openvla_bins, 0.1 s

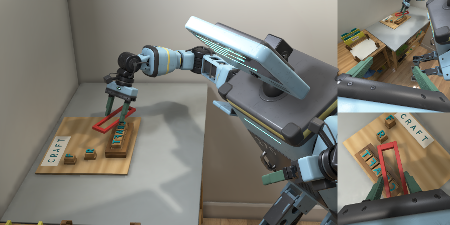R -202 12 1903, -28 95 15, -85 -31 42, 55. L 263 141 1121, -50 29 82, 84 -4 53, 110. Base. Camera 993, -4 -88 -47

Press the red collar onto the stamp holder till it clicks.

131 132 122 129 109 120 93 128 128 128 128 128 128 255 128 128 128
